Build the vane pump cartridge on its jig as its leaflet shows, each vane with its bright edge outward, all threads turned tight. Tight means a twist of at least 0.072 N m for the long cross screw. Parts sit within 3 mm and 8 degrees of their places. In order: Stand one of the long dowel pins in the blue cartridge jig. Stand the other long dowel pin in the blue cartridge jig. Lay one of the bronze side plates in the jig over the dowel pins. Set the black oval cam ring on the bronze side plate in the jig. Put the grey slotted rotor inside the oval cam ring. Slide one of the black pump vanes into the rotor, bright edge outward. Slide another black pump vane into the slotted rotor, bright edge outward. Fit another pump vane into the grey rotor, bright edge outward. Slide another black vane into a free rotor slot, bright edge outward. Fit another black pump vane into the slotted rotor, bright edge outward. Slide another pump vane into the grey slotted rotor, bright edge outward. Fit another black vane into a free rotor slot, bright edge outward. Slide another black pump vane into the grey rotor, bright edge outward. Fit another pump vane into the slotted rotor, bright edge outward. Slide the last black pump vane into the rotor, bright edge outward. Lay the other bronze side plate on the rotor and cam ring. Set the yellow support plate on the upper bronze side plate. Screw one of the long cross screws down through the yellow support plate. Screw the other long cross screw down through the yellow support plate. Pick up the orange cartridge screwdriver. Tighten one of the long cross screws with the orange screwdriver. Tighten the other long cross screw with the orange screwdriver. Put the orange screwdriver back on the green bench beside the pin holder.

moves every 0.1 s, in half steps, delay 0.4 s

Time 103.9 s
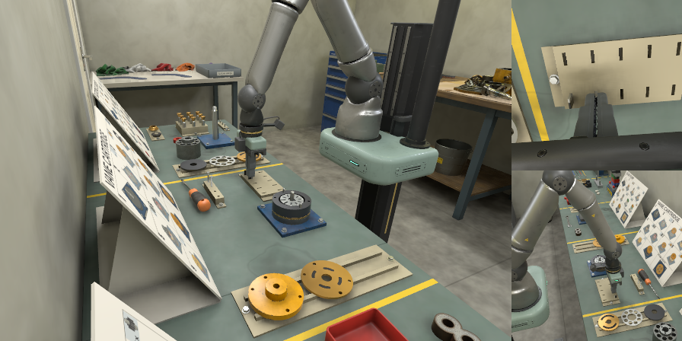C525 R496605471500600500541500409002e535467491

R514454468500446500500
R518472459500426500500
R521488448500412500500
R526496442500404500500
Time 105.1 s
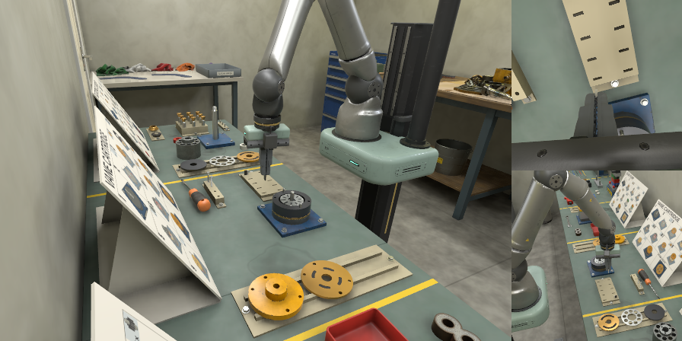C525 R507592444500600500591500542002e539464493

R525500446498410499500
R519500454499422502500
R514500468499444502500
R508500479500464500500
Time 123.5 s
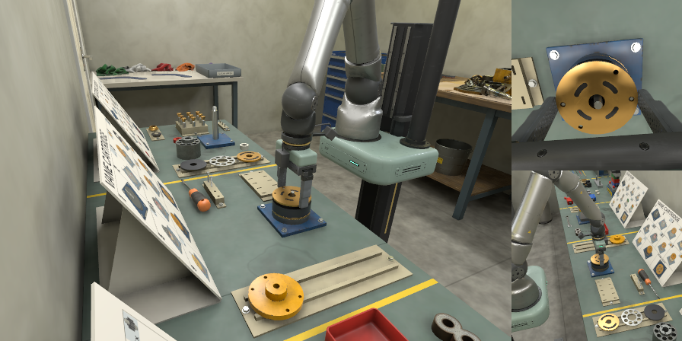C525 R522596423500600500541500409095e554466470

hold
R501504498
R501508498
R501506498
R500502500
R500500500
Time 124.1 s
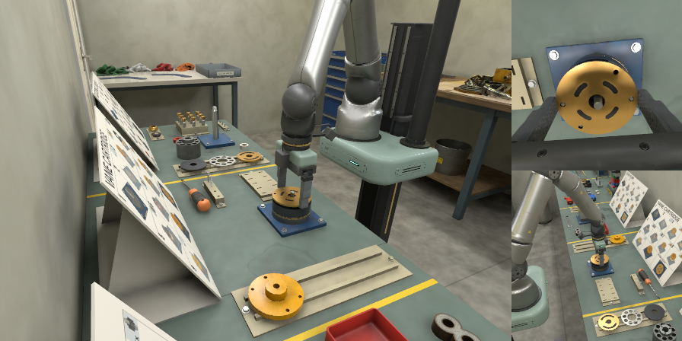C525 R522596423500600500541500409095e553467469

R500502500500500500510
R500500500500500500509
hold
hold
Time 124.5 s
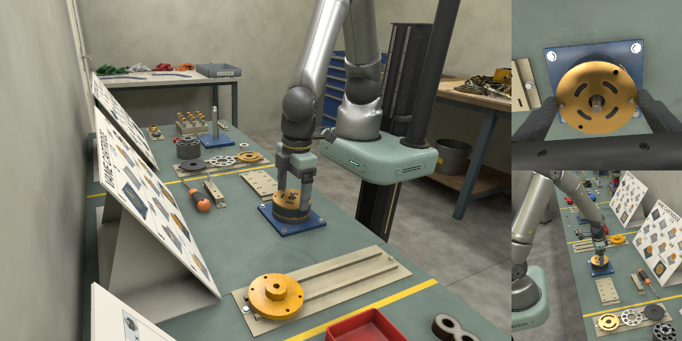C525 R522598423500600500541500409095e553467469

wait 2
R500486500
R500474500
R500470500
R500476497500500500460
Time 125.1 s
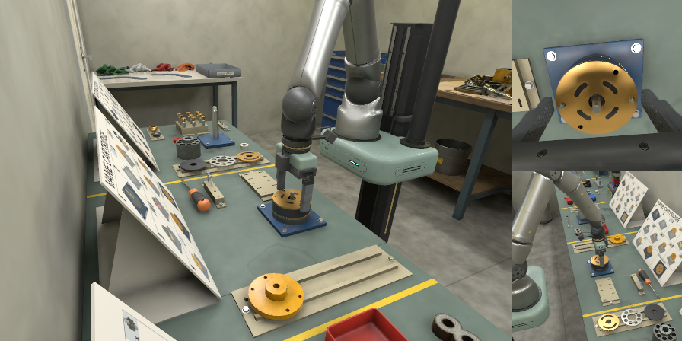C525 R522598423500600500541500409104e553467469

R498486486500500500460
R496496469500500500460
R489500447500500500486
R487500428
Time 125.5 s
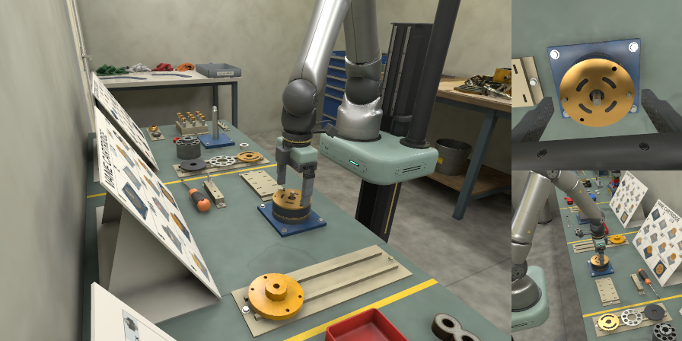C525 R522592423500600500541500409093e555465472

R485500414
R482500404
R481500401
R483502402
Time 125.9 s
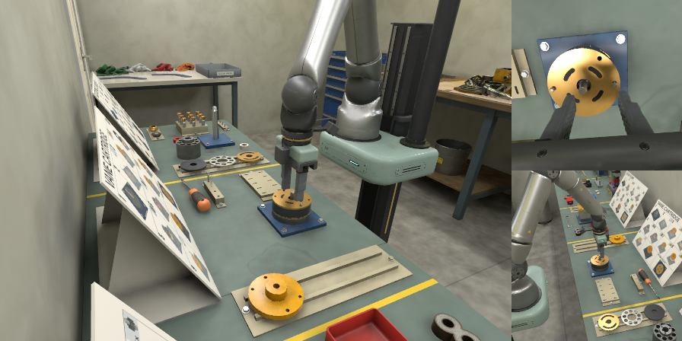C525 R520591414500600500541500409050e554469466

R483502402
R481500401
R480500403
R482502404
